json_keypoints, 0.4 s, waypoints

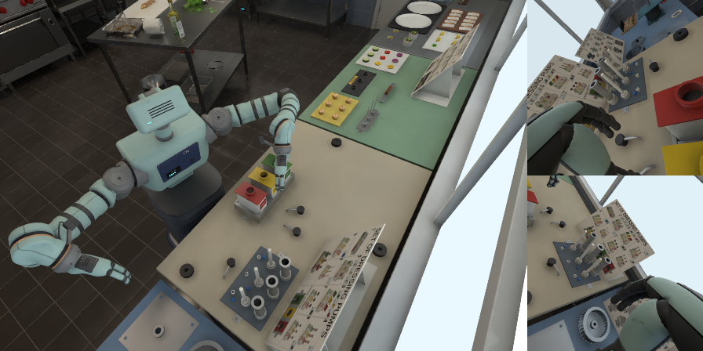R 483 -378 302, -1 0 -100, 82 58 -1, 64, tips 13 1 105, 20 77 105, 5 77 105. L 487 215 170, -2 -1 -100, -73 68 1, 55, tips 12 -5 105, 20 -74 105, 5 -73 105. Base. Camera 982 -241 1019, -51 39 -77, 67 74 -7
{"right": {"points": [483.6, -377.4, 421.9, 448.6, -402.0, 302.1, 517.2, -353.4, 301.6], "thumb": [12.5, 0.7, 104.5], "index": [20.1, 77.5, 105.2], "middle": [5.5, 77.5, 105.3]}, "left": {"points": [489.0, 215.9, 289.5, 459.2, 241.0, 169.9, 514.2, 189.3, 169.2], "thumb": [12.3, -5.5, 104.7], "index": [20.0, -73.7, 105.5], "middle": [5.1, -73.4, 105.5]}, "base": [0.0, 0.0, 0.000]}

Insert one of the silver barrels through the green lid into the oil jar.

{"right": {"points": [481.7, -379.4, 422.1, 446.7, -404.0, 302.2, 515.8, -355.1, 301.9], "thumb": [12.6, -0.1, 104.5], "index": [20.1, 77.7, 105.1], "middle": [5.5, 77.7, 105.3]}, "left": {"points": [603.7, 113.1, 288.2, 573.3, 135.6, 168.2, 633.5, 89.9, 168.2], "thumb": [12.3, -5.3, 104.7], "index": [20.0, -73.9, 105.5], "middle": [5.8, -74.1, 105.5]}, "base": [-0.1, -0.1, 0.000]}
